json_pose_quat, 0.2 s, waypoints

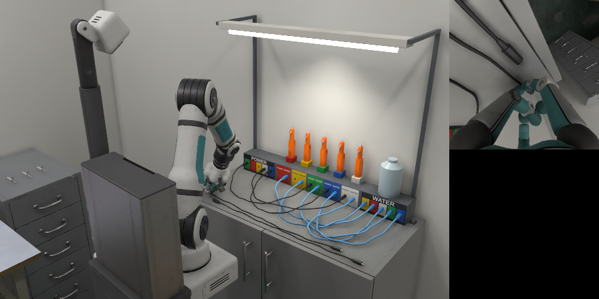R 459 340 19, -2 43 -90, -5 90 43, 39, tips 0 28 100, 5 -1 142, 16 22 108, -16 22 108, -8 -1 143. Base. Camera -586 -856 875, 63 67 -39, 72 -70 -3
{"arm": {"position": [0.459, 0.340, 0.019], "rotation": [0.007, 0.027, -0.975, -0.218], "gripper": 0.039, "thumb": [0.000, 0.028, 0.100], "index": [0.005, -0.001, 0.142], "middle": [0.016, 0.022, 0.108], "ring": [-0.016, 0.022, 0.108], "little": [-0.008, -0.001, 0.143]}, "base": [0.000, 0.000, 0.000]}

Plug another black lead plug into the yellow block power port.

{"arm": {"position": [0.458, 0.361, 0.037], "rotation": [0.006, 0.027, -0.976, -0.218], "index": [-0.007, 0.000, 0.134], "middle": [0.016, 0.022, 0.109], "little": [0.004, -0.001, 0.135]}}
